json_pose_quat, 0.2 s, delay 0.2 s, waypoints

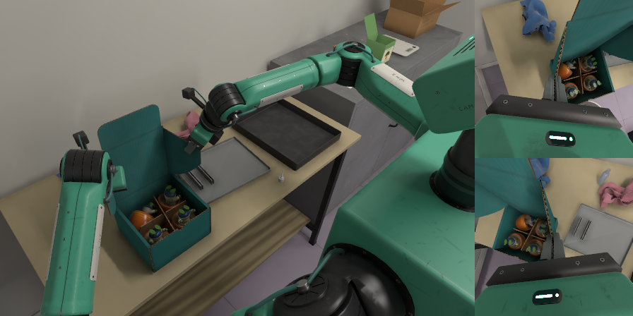R 651 39 255, 45 23 -86, 46 -89 0, 2. L 647 294 257, 46 -23 -86, -44 -90 0, 2. Base. Camera 31 467 906, 52 -52 -68, -68 -74 4
{"right": {"position": [0.651, 0.039, 0.255], "rotation": [0.063, -0.938, -0.229, -0.254], "gripper": 0.002}, "left": {"position": [0.647, 0.294, 0.257], "rotation": [0.061, 0.940, -0.215, 0.256], "gripper": 0.002}, "base": [0.000, 0.000, 0.000]}

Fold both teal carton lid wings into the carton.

{"right": {"position": [0.645, 0.051, 0.255], "rotation": [0.043, -0.953, -0.157, -0.255], "gripper": 0.000}, "left": {"position": [0.642, 0.281, 0.256], "rotation": [0.042, 0.956, -0.141, 0.256], "gripper": 0.000}}
